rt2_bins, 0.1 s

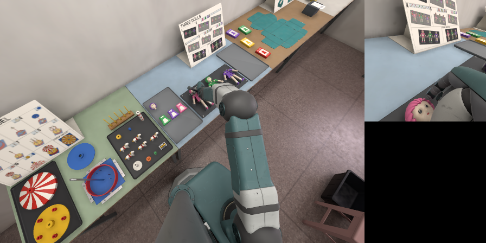R 385 641 833, -23 43 -87, 89 46 0, 32, tips 16 14 124, 15 78 125, 7 45 63. Base. Head 53 66. Camera -24 221 1601, 24 33 -91, 80 -60 0

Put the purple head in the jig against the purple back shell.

0 128 128 128 128 128 128 167 128 128 128 128 129 128 128 127 131 128 128 128 128 128
